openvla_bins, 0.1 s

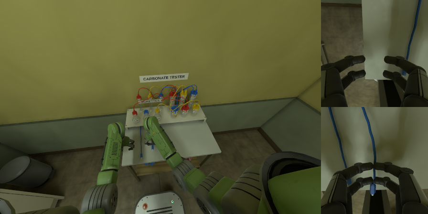R -58 270 818, -1 69 73, 99 -8 9, 0, tips 19 -9 132, 18 5 132, -18 5 132, -18 -11 132. L -253 302 788, -1 69 73, 99 -9 9, 38, tips 19 27 131, 18 -27 131, -18 -27 131, -18 27 131. Base. Camera 831, 0 -69 -73

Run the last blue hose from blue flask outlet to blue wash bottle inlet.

144 117 131 128 128 127 0 128 128 128 128 128 128 128 128 128 128 128 128 149 129 130 128 128 128 77 128 128 128 128 128 128 128 128 128 128 128 128 128 128 128
